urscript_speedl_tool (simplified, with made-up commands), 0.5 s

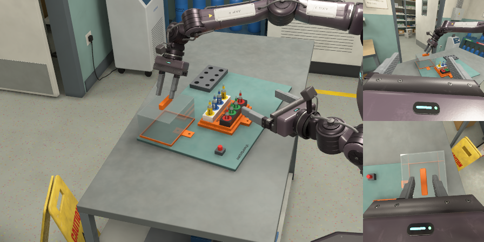R -101 928 1440, -26 85 -46, -87 0 49, 40. L 171 712 1044, -63 7 78, 78 3 63, 110. Base. Camera 1087, -3 59 81, 100 5 0

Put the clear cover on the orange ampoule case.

right: speedl(in_tool([-0.027, 0.001, 0.042, 0.00, 0.00, 0.00]), a=5)
right: rq_move(162)
left: speedl(in_tool([0.000, 0.000, 0.000, 0.00, 0.00, 0.00]), a=5)
left: rq_move(0)
set_base([0.000, 0.000, 0.000])
